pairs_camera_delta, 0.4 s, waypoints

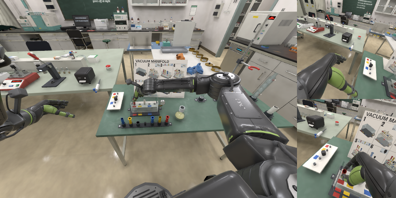R -95 -1 671, -43 68 59, -5 -67 74, 4, tips 15 31 124, 16 58 126, 7 44 67, -10 41 60, -22 41 54. L -385 48 475, 50 19 84, 70 48 -53, 96, tips 15 12 123, 21 -106 124, 4 -106 125, -13 -107 122, -28 -104 102. Base. Head -19 42. Camera 554, 0 -74 -67

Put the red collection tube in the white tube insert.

R: position x=+0 y=+14 z=+13 rotation rx=+0.0 ry=+0.1 rz=+0.1 grip=-4 thumb thumb_x=+1 thumb_y=+7 thumb_z=-2 index index_x=+1 index_y=-7 index_z=-2 middle middle_x=+0 middle_y=+0 middle_z=+0 ring ring_x=+0 ring_y=+0 ring_z=+0 little little_x=+0 little_y=-1 little_z=+1 | L: position x=+0 y=+0 z=+0 thumb thumb_x=+0 thumb_y=+0 thumb_z=+0 index index_x=+0 index_y=+0 index_z=+0 middle middle_x=+0 middle_y=+0 middle_z=+0 | base forward=+0 left=+0 turn_left=+0.0
